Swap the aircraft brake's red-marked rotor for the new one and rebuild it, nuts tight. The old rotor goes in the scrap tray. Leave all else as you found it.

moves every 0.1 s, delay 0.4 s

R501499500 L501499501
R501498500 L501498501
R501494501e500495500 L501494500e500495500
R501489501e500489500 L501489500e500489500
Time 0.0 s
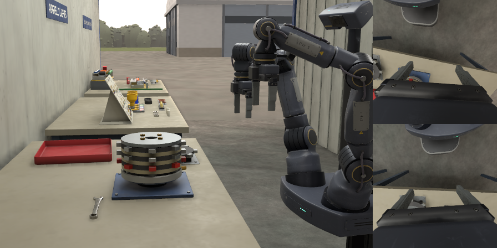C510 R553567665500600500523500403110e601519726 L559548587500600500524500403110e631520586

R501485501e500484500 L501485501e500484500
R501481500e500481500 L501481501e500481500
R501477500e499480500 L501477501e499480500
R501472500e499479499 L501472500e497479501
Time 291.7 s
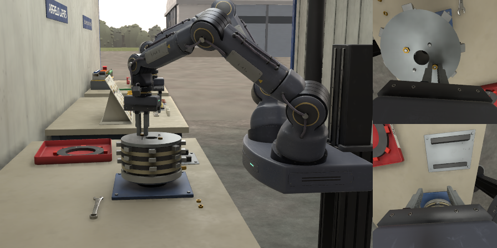C510 R465565668500600500599500510062e535472682 L464575612500600499405500530012e517491560

L501500499500533500507
L501500499500512500500
hold
hold
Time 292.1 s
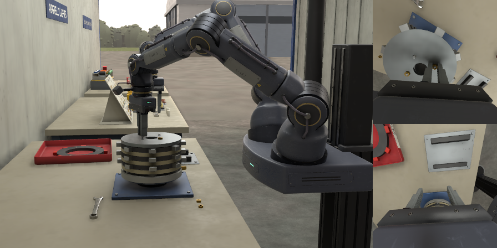C510 R465565668500600500599500510062e535472682 L464575612500600500461500592012e514494556

hold
hold
hold
hold
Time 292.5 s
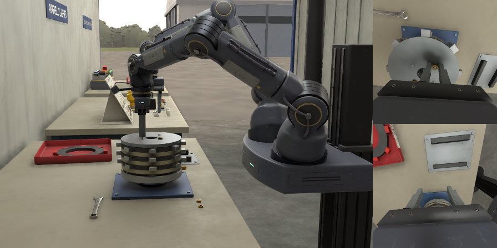C510 R465565668500600500599500510062e535472682 L464575612500600500490500599019e513496555

L501499499500476501500
L501499499500452501500
L501498499500443500500e504494507
L501499500501444500500
L501500499500442500500
L502499499500442500500
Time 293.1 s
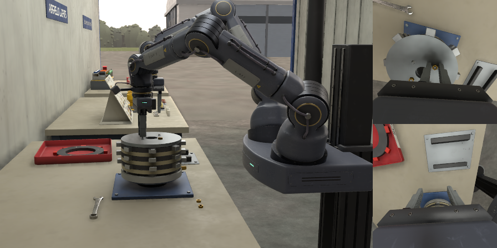C510 R465565668500600500599500510062e535472682 L464575612499600500464500593019e514495555

L501498499500443500500
L501499499500443500500
L501500499500444500500
L502500499500444500500
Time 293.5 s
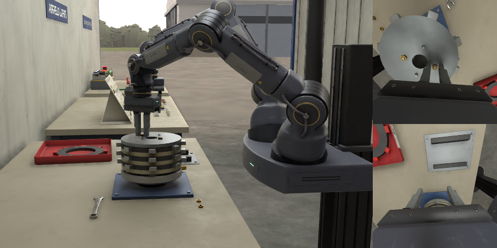C510 R465565668500600500599500510062e535472682 L464575612500600500406500533019e516491559

L501499499500443500500
L501499499500443500500
L501499499500444500500
L502499499500443500500
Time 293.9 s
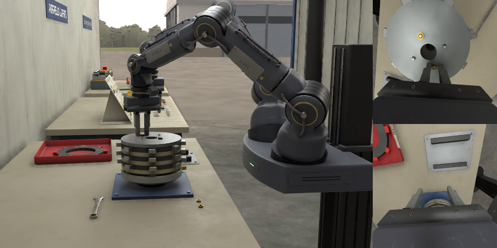C510 R465565668500600500599500510062e535472682 L464575612500600500414500449019e519488564

L502499500500444500500
L501499500500442500500
L501499499500443500500
L501500499500444500500
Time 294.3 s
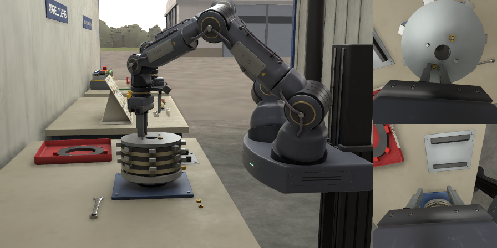C510 R465565668500600500599500510062e535472682 L464575612501600500483500401019e523486570

L501500499500442500500
L501499499500442500500
L501499499500444501500
L502499499500444500500
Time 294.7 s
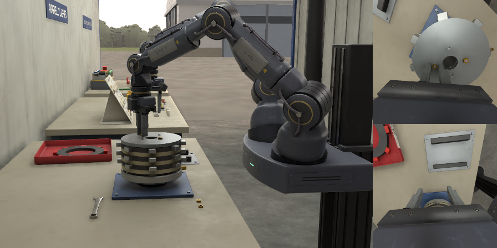C510 R465565668500600500599500510062e535472682 L464575612501600500565499424019e526485576

L502499499500444500500
L501500499500447500490
L501499499500466500500
L501499499
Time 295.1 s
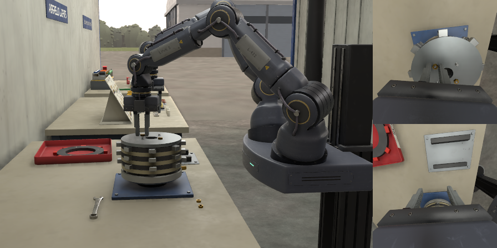C510 R465565668500600500599500510062e535472682 L464575612500600501600500501019e529484583

hold
L501500499500500500495
hold
L501500499500504500500
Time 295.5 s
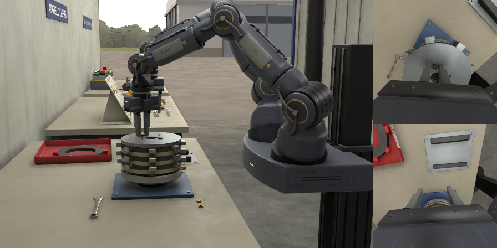C510 R465565668500600500599500510062e535472682 L464575612500600501581499559013e532485588

L501500499500524500504
L501500499500544500500
L501500499500554500500
L501500499500555500500
L501500499500556500500
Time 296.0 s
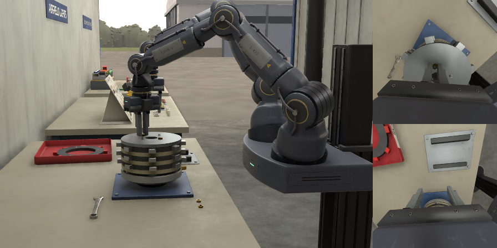C510 R465565668500600500599500510062e535472682 L464575612501600501584499554012e532485588

L501500499501555500500
L501500499501555500500
L501500499500555500500
L501500499500555500500
